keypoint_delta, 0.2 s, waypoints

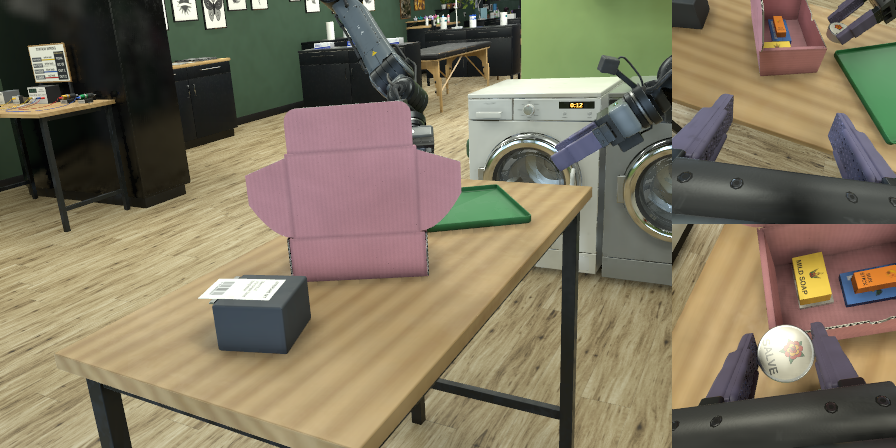R 125 335 1281, -6 74 -67, -100 0 9, 52. L 357 253 1079, -79 54 28, 36 4 93, 94. Base. Camera 460, -3 30 95, 100 9 0

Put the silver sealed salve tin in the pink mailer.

R474497449491500502507500501 L500500500
